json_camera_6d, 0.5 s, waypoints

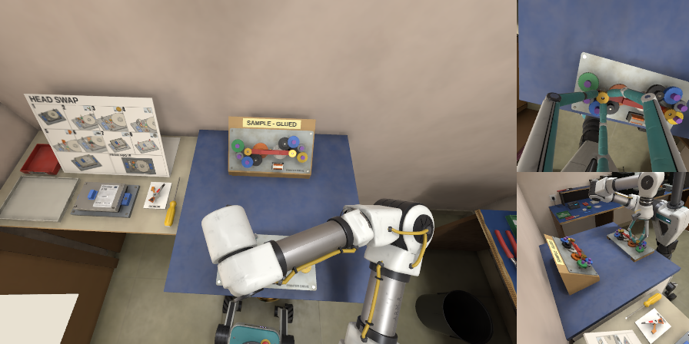R -50 241 632, 0 48 88, 95 27 -15, 20, tips 0 -17 199, 15 8 199, -13 9 199. Base. Camera 740, 0 -47 -88
{"arm": {"position": [-0.050, 0.241, 0.632], "rotation": [0.304, -0.837, 0.454, 0.953, 0.267, -0.146], "gripper": 0.020, "thumb": [0.000, -0.017, 0.199], "index": [0.015, 0.008, 0.199], "middle": [-0.013, 0.009, 0.199]}, "base": [0.000, 0.000, 0.000]}

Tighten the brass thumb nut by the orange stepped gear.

{"arm": {"position": [-0.050, 0.241, 0.630], "rotation": [0.993, -0.105, 0.060, 0.121, 0.873, -0.472], "gripper": 0.005, "thumb": [0.000, -0.007, 0.196], "index": [0.001, 0.001, 0.194], "middle": [-0.001, 0.001, 0.194]}, "base": [0.000, 0.000, 0.000]}
